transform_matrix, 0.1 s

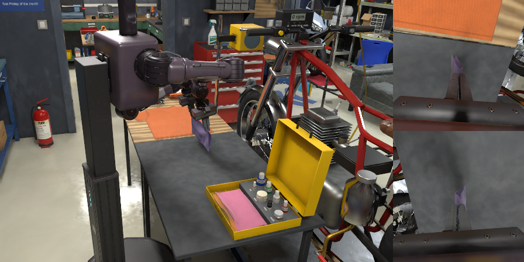R 442 -11 172, 22 -4 -97, -96 19 -22, 3. L 481 190 170, 22 -5 -97, 96 -19 22, 2. Base. Camera -469 -1320 897, 49 76 -42, 85 -53 2
right matrix: -0.189 -0.957 0.219 0.442 -0.982 0.185 -0.039 -0.011 -0.004 -0.223 -0.975 0.172; gripper: 0.003
left matrix: 0.194 0.957 0.218 0.481 0.981 -0.188 -0.047 0.190 -0.005 0.223 -0.975 0.170; gripper: 0.002
base: 0.000 0.000 0.000

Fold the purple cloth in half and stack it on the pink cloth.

right matrix: -0.190 -0.957 0.219 0.441 -0.982 0.185 -0.042 -0.011 -0.001 -0.223 -0.975 0.171; gripper: 0.005
left matrix: 0.193 0.957 0.219 0.481 0.981 -0.187 -0.045 0.191 -0.002 0.223 -0.975 0.170; gripper: 0.000
base: 0.000 -0.001 -0.002
